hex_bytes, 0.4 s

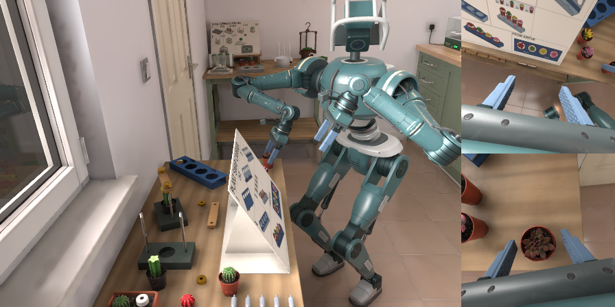R 120 667 1408, -44 90 -4, -10 -1 100, 75. L 260 470 1081, -50 86 2, 4 0 100, 75. Base. Camera 1475, -2 41 91, 100 6 0

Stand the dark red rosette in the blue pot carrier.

80080180D7FF7ED800872800800800800800800517800800800
